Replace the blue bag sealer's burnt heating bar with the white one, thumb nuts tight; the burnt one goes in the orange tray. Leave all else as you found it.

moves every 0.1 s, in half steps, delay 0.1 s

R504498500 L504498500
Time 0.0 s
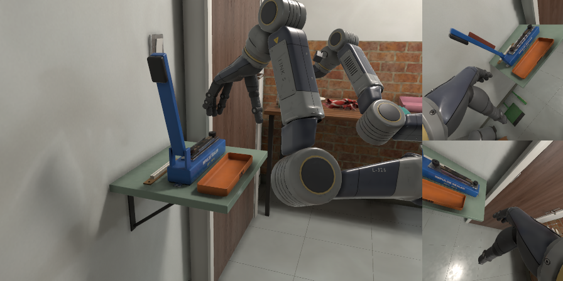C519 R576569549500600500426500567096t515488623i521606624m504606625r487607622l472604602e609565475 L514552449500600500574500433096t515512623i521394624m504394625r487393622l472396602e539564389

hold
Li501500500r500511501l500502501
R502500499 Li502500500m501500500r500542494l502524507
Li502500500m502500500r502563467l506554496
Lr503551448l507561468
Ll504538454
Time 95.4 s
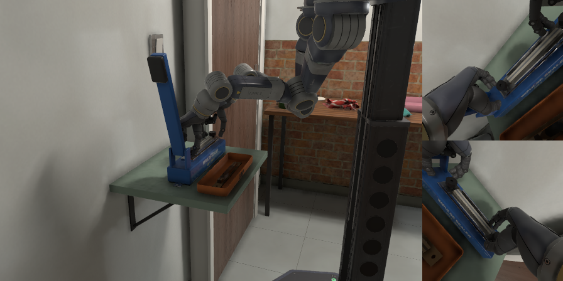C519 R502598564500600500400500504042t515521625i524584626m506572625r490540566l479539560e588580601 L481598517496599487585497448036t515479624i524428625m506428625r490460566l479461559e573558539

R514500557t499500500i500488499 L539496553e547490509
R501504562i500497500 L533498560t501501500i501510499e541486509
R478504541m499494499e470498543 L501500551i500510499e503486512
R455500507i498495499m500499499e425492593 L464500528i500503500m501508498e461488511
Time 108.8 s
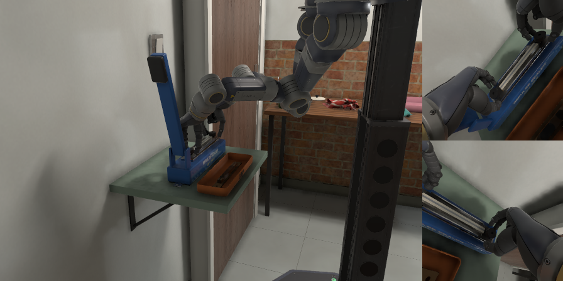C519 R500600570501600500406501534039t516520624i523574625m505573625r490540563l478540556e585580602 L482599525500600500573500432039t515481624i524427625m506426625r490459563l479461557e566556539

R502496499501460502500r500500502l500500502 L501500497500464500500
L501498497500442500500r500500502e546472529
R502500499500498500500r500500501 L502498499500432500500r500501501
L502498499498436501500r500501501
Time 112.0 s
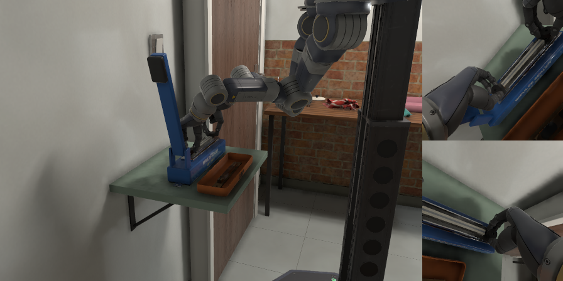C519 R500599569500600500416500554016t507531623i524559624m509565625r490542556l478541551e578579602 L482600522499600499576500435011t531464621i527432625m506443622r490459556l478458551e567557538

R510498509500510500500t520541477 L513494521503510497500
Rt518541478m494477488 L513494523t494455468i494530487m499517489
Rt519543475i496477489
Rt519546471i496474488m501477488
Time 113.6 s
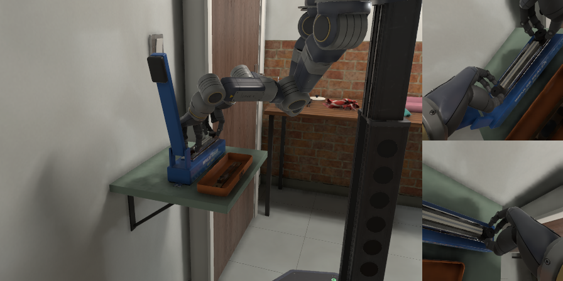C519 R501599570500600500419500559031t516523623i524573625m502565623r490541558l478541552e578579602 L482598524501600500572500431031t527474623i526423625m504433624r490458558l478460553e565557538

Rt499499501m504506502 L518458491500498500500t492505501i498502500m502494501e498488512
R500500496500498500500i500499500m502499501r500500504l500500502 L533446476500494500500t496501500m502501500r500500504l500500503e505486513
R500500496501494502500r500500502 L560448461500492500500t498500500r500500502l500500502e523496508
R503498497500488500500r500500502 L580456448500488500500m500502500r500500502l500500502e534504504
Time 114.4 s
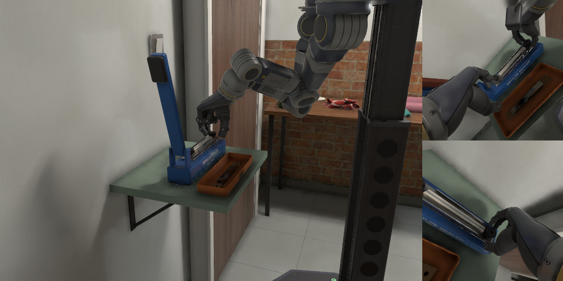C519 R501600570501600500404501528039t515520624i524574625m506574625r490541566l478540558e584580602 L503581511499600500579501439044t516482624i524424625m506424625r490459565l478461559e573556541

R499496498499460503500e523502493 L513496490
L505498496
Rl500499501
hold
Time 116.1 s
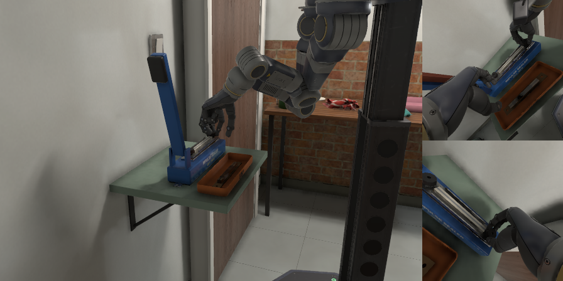C519 R500599569500600500404500527016t512531624i525560625m505565626r490540561l479539555e586580601 L506580509500600500580500440044t516482624i524424625m506424625r490459566l478461559e574556541

R502496504501538502500t512541477i495480491m500476487l500500498
R502496504502514499500t514537482i495484493m499478489r500501497l500501498
Rt516533485i495486495m499479491
Rt516531487i496487495l500501499
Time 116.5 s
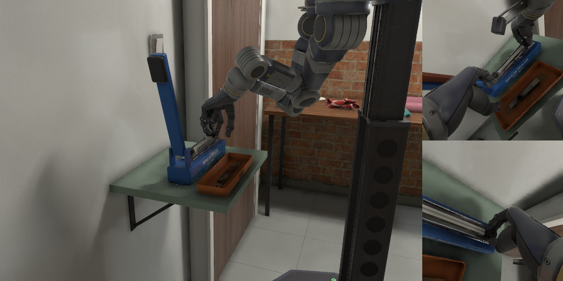C519 R500600569500600500415500552014t507532623i525558625m504565626r490540558l479540553e578579603 L505580509500600500580500440044t516482624i524424625m506424625r490459566l478461559e574556541

R503496507500502500500t517530487m503481491r499501499l500501499
R503498507500506500500t517529488
R506498509500510500500t516529488r500501499l500501499
R506498510500512500500t516530487i495486494m499480491r500502499
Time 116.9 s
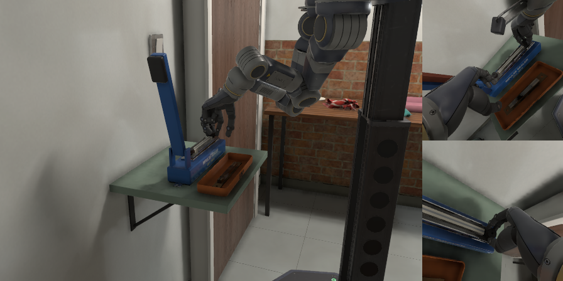C519 R500599569500600500416500553015t509532623i526559625m506565626r490541557l478541551e578579603 L506580509500600500580500440044t516482624i524424625m506424625r490459566l478461559e574556541

R506498510501510497500t517532486i494484493m499479490
Rt517533485
Rt518534484i494482492m499478489
hold
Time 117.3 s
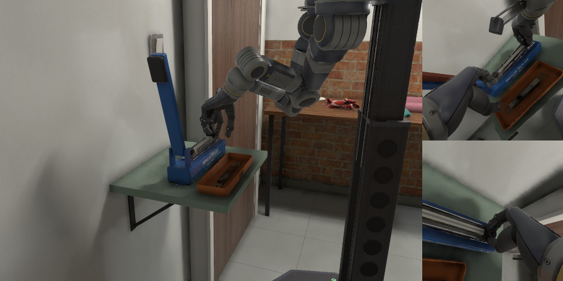C519 R500599569500600500418500557015t509532623i526560625m506565626r490543556l478542551e577579602 L505580509500600500580500440044t516482624i524424625m506424625r490459566l478461559e574556541

Rt518535483
Rt518536482i494480491
hold
Rt514529488i496484494m502484493
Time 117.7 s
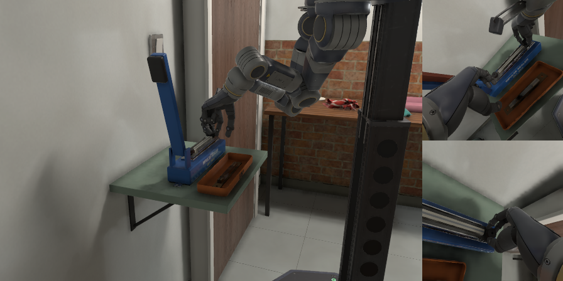C519 R500599569500600500418500557015t511532624i525560625m503563625r490543556l478542551e577579602 L505580509500600500580500440044t516482624i524424625m506424625r490459566l478461559e574556541

Rt504510497i499494498m501495498
R506498509t498500500i501500500m500501500
Rt498498500i500502500m499502500
R504496505t499497500i500503500m499503500
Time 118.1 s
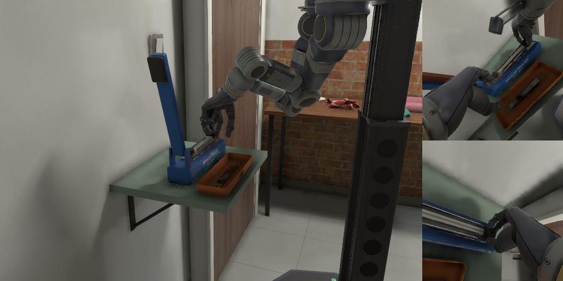C519 R500599569500600500418500557017t512530624i527562626m503564626r490543556l478542551e577579603 L506580509500600500580500440044t516482624i524424625m506424625r490459566l478461559e574556541

R503486501t500497500i499503500m499504500
R506474500t502489500i500511499m501511500r500498504l500498504
R522456502500502500500t503489500i499514499m503510500l500499503
R545444503i498510499r500498507l501498506e500498504
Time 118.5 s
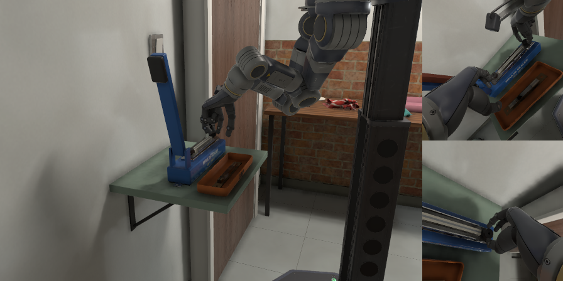C519 R501596570500600500419500559028t512525624i526568626m502569626r490543557l478541552e575578603 L506580510500600500580500440044t516482624i524424625m506424625r490459566l478461559e574556541

R576448512t502497500i497503500m503502500r500500504e537508496
R602458521r500500504l500500503e580520474
R602466521500502500500r500500502l500500502e602520448
R587470517i500499500r500500502e608512421
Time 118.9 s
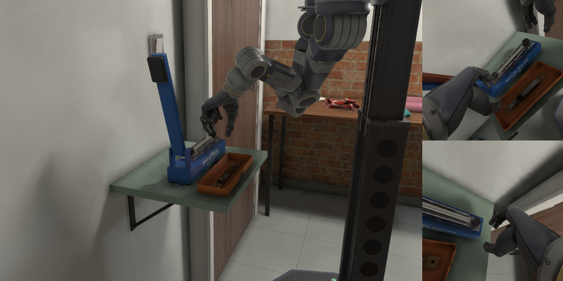C519 R516585573500600500419500559045t515517624i524577625m506576626r490541563l479539557e584580601 L506580510500600500580500440044t516482624i524424625m506424625r490459566l478461559e574556541

R561478512r500500502e590500424
R538490508l501500501e560494450
R517496504r500499501e527496476
Re504498494
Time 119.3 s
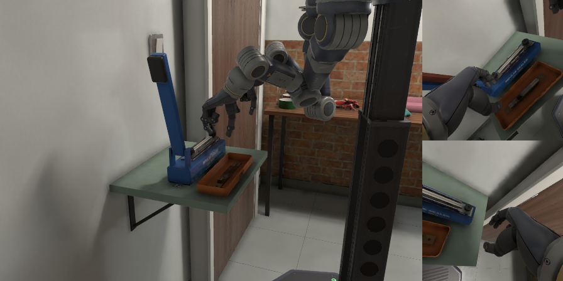C519 R530580576500600500420500560044t515517624i524576625m506576626r490541565l478539559e604581586 L506580509500600500580500440044t516482624i524424625m506424625r490459566l478461559e574556541

R503500501502502499500
hold
R503500497500500500500
hold
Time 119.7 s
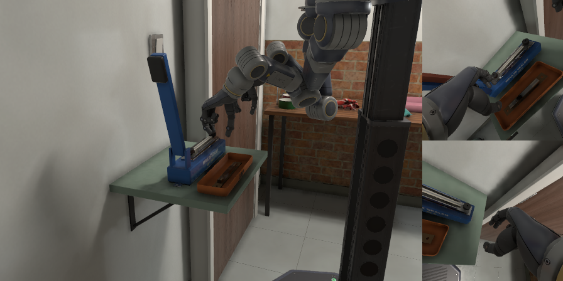C519 R530580577500600500420500560044t515517624i524576625m506576626r490540566l479539559e604581586 L506580510500600500580500440044t516482624i524424625m506424625r490459566l478461559e574556541

hold
hold
R500498500
R499498498
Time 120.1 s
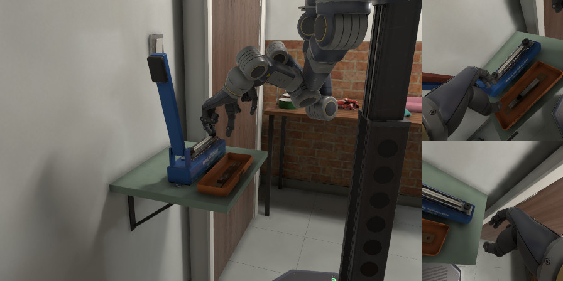C519 R530580576500600500420500560044t515517624i524576625m506576626r490540566l479539559e604581586 L506580509500600500580500440044t516482624i524424625m506424625r490459566l478461559e574556541

hold
R502500499
hold
hold
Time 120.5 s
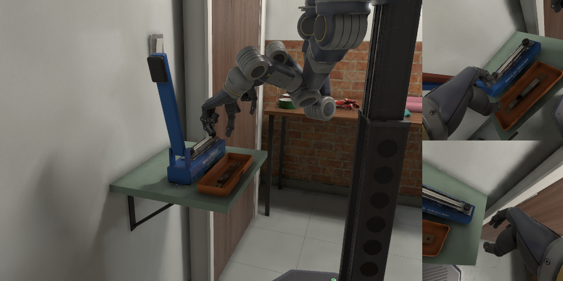C519 R530580576500600500420500560044t515517624i524576625m506576626r490540566l479539559e603581587 L506580509500600500580500440044t516482624i524424625m506424625r490459566l478461559e574556541

hold
hold
hold
hold
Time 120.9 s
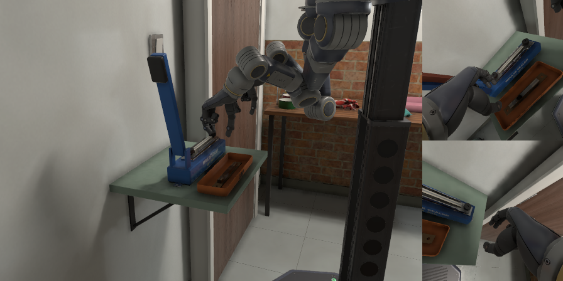C519 R530580576500600500420500560044t515517624i524576625m506576626r490540566l479539559e603581587 L506580509500600500580500440044t516482624i524424625m506424625r490459566l478461559e574556541

hold
hold
hold
hold
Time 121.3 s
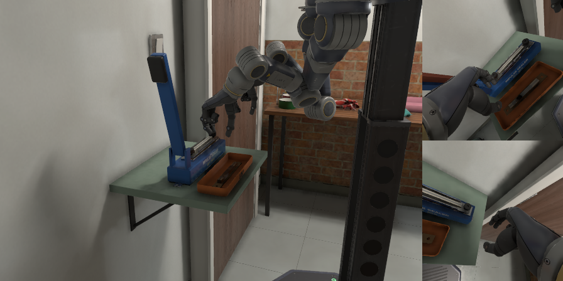C519 R530580576500600500420500560044t515517624i524576625m506576626r490540566l479539559e603581587 L506580509500600500580500440044t516482624i524424625m506424625r490459566l478461559e574556541

done
